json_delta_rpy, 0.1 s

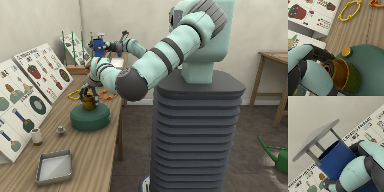R 450 -131 314, 49 87 -4, 87 -49 0, 22, tips 12 21 103, 17 65 107, 3 46 104. L 454 50 104, 0 2 -100, -79 62 1, 70, tips 13 3 105, 18 -80 106, 3 -80 106. Base. Camera 246 894 495, -4 -92 -39, -100 3 2

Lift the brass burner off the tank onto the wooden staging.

{"right": {"grip": 0.08}, "left": {"position": {"x": 0.0, "y": 0.9, "z": -0.5}, "rotation": {"roll": 0.2, "pitch": 0.2, "yaw": -11.8}}}
